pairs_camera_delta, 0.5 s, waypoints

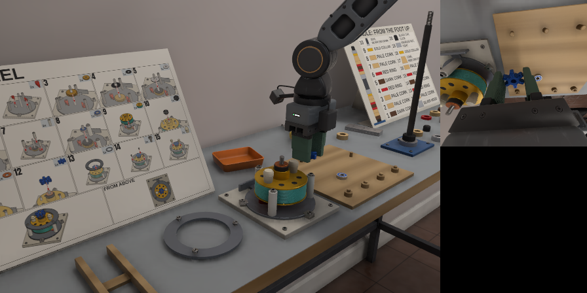R 177 10 797, 1 93 36, 72 -26 65, 35. Base. Camera 1119, -1 -93 -36

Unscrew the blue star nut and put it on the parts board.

position x=+6 y=+35 z=+22 rotation rx=+0.0 ry=+1.6 rz=+0.8 grip=-34 | base forward=+0 left=+0 turn_left=+0.0
